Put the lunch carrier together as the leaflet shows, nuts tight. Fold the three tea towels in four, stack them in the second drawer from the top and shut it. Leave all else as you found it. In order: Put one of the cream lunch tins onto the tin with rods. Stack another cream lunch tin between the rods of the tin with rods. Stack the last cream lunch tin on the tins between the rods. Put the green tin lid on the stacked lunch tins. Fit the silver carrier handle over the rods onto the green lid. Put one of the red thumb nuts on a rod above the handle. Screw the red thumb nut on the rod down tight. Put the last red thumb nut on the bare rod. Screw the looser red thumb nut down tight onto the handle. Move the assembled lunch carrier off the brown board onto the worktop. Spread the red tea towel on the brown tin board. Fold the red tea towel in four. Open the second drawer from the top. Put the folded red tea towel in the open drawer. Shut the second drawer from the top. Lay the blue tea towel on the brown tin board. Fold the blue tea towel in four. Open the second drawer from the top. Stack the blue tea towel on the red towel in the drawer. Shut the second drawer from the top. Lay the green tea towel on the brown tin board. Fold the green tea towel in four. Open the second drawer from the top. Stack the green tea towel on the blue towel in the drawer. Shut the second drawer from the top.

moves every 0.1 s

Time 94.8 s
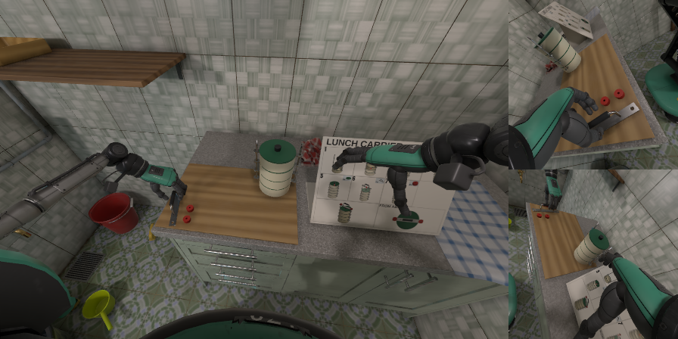C545 R559578319501600500443500582096t515467609i521626610m503627611r487627608l470622587e625523232 L422631352500600500401500487033t515476624i524428625m506429625r490460566l479461559e386567272 E508545

L500503499m500499500
hold
L500500500
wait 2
Lt500496499i500504499m500502500
Lt500494499i500507499m500505500
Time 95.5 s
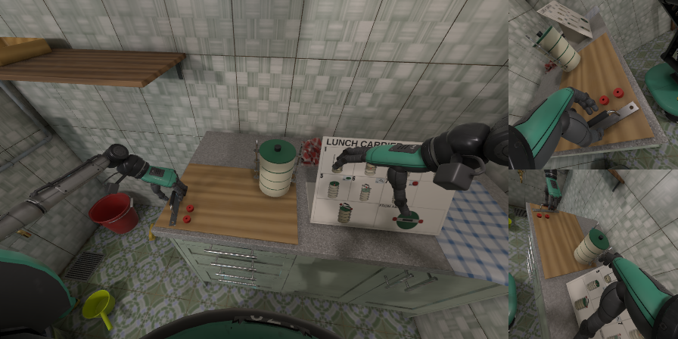C545 R559578319501600501443500582096t515467609i521626610m503627611r487627608l470622587e625523232 L422632352500600500401500487035t515478625i523429626m506428625r490460566l479461559e386568272 E508545

Lt500494500
Li500504500m500505500
Lt500497500i500503500m500505500
Lt500496500i500503500
Lt500495500i500504500m500505500
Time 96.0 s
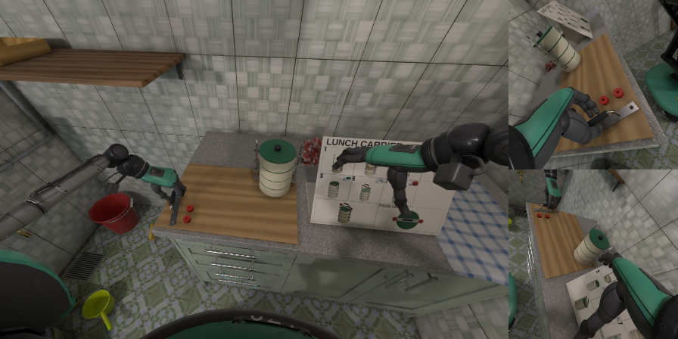C545 R559578319501600501443500582096t515467609i521626610m503627611r487627608l470622587e625523232 L422632352500600500401500487019t515470624i523437625m506436625r490460566l479461559e386568272 E508545

Li500504500m500505500
Lt500496500i500504500m500505500
Lt500495500i500504500m500505500
Lt500495500i500504500m500505500
Lt500498499i501500500m500501500
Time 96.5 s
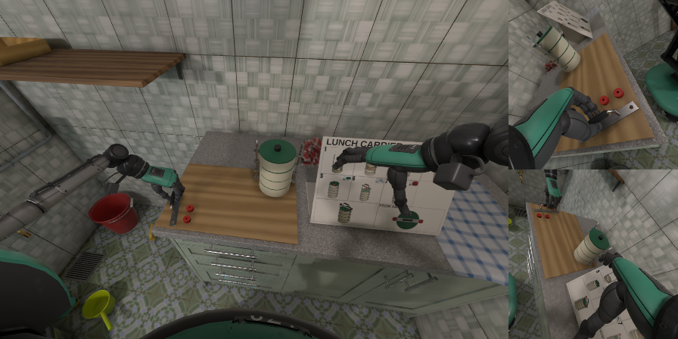C545 R559578319501600501443500582096t515467609i521626610m503627611r487627608l470622587e625523232 L422632352500600500401500487010t515467625i524441626m506442626r490460566l479461559e386568273 E508545

Lt501488495i499504498m500505497r500500499l500500499
Lt502477491i498509496m499509495r500500497l500500497
Lt503472488i497513495m499513493
Lr500500497l501499497
Li498513495m499513493r500500497l501499498
